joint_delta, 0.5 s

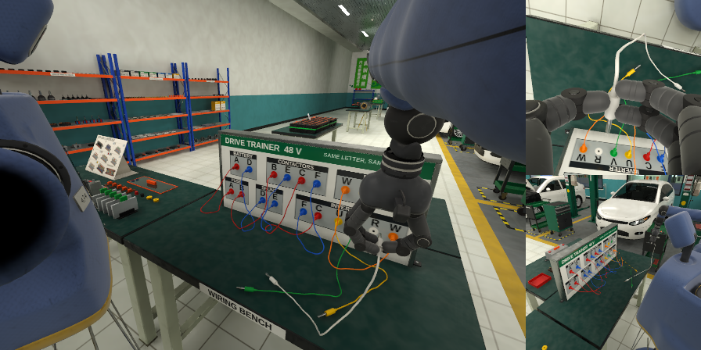R joints 144 67 -131 115 -83 20 10, 642 -490 341, 11 9 -99, -55 83 1, 4, tips 0 -15 159, 15 11 159, -15 13 161. Torso joints 717. Base. Camera 221 -688 642, 53 78 -34, 83 -56 1

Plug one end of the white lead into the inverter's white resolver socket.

R622437430491498593509496t500515490i500489494m500486492 B500500500
